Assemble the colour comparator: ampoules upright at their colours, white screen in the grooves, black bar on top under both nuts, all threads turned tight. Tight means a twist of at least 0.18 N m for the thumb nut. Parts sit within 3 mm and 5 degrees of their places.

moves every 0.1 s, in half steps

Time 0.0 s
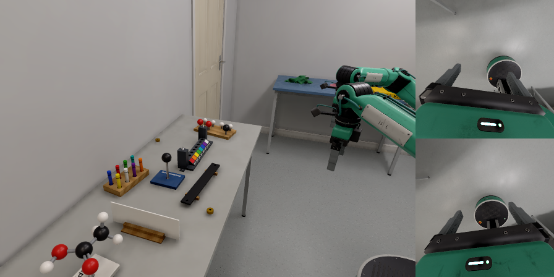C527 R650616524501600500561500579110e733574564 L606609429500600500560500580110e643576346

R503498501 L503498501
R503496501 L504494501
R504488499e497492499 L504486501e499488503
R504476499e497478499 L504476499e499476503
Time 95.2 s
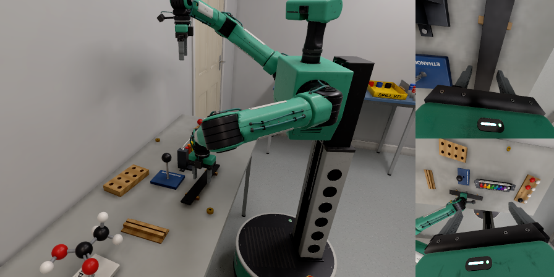C527 R474548542502600499503501600110e525519615 L499676491501600500591499459058e514574410

R455464541e513476487 L504538499
R479480520 L502518499
R494490506 L503504501
R501498502
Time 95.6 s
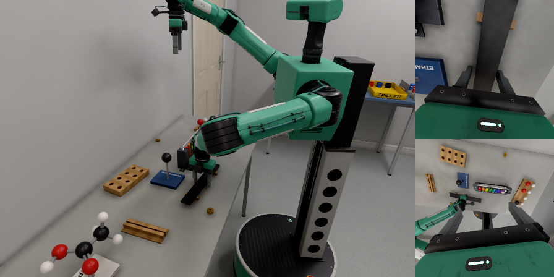C527 R469544546501600500503500600110e527516613 L499679490500600500591500459058e513578411

hold
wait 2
R504498499
hold
R504498499
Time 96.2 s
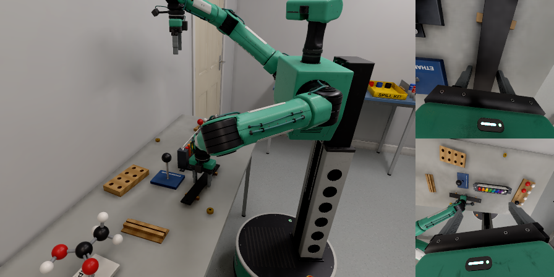C527 R469544545501600500503500600110e527516613 L499679491500600501591500459058e513578411

hold
hold
L502498499500500500478
hold
hold
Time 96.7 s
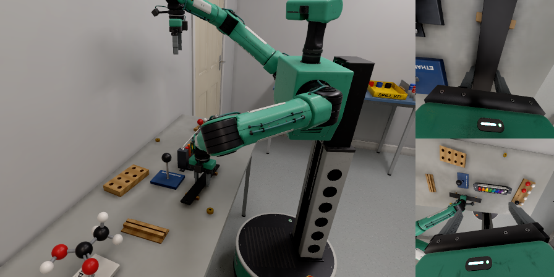C527 R469544545501600500503500600110e527516613 L499679490500600500591500459044e513578411

hold
L501494502
L501468504498500501492
L500438513
L495424542500498500500
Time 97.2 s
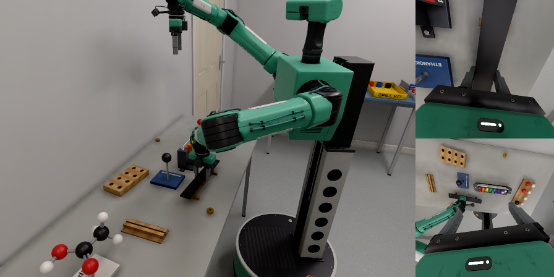C527 R469544545501600500503500600110e527516613 L498671492500600500591500459044e513574411

L489422573500496500500
L484434601500496500500e464470580
L481446617500496500500e461480602
L480454621500496500500e466486605
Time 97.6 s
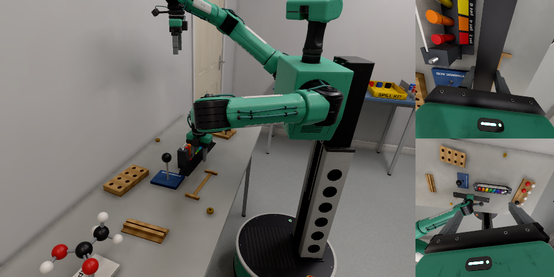C527 R469544545501600500503500600110e527515613 L494658514501600499593499462044e507568426

L482454620500494500500e473490607
L482456620e480494606
L481462623503496501500e485502609
L481468623503494501500e492502611
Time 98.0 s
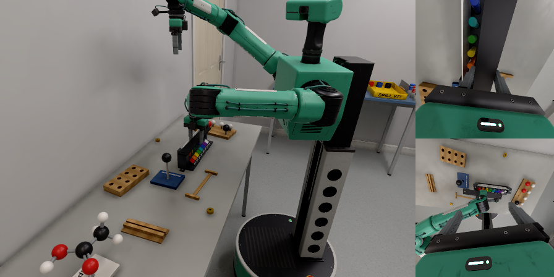C527 R469544545501600500503500600110e527516613 L489650541501600500594499466044e502567450

L482472618e498508611
L484480596501496502500e503506596
L488484570
L495490534
